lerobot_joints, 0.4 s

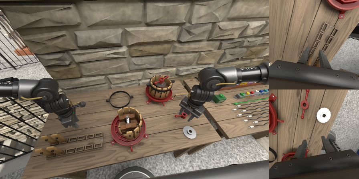R joints 102 53 -124 125 -65 -8 -145, 400 -349 212, -1 1 -100, -83 -56 0, 50. L joints 98 42 -125 116 -61 -7 -95, 442 307 185, 0 0 -100, -97 -25 0, 33. Torso joints 876. Base. Camera 130 -8 772, 68 -8 -73, -12 -99 0
{"right_j1.pos": 101.7, "right_j2.pos": 52.8, "right_j3.pos": -123.9, "right_j4.pos": 125.3, "right_j5.pos": -65.5, "right_j6.pos": -7.5, "right_j7.pos": -145.2, "right_grip.pos": 45, "left_j1.pos": 98.0, "left_j2.pos": 42.3, "left_j3.pos": -124.6, "left_j4.pos": 116.4, "left_j5.pos": -60.8, "left_j6.pos": -7.2, "left_j7.pos": -95.4, "left_grip.pos": 30, "t1.pos": 876.3, "forward.pos": 0.0, "left.pos": 0.0, "turn_left.pos": 0.0}

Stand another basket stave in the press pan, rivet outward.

{"right_j1.pos": 101.2, "right_j2.pos": 52.7, "right_j3.pos": -124.0, "right_j4.pos": 125.0, "right_j5.pos": -65.2, "right_j6.pos": -7.9, "right_j7.pos": -145.4, "right_grip.pos": 45, "left_j1.pos": 95.1, "left_j2.pos": 59.2, "left_j3.pos": -122.8, "left_j4.pos": 114.1, "left_j5.pos": -62.8, "left_j6.pos": -8.6, "left_j7.pos": -121.8, "left_grip.pos": 30, "t1.pos": 879.5, "forward.pos": 0.0, "left.pos": 0.0, "turn_left.pos": 0.0}
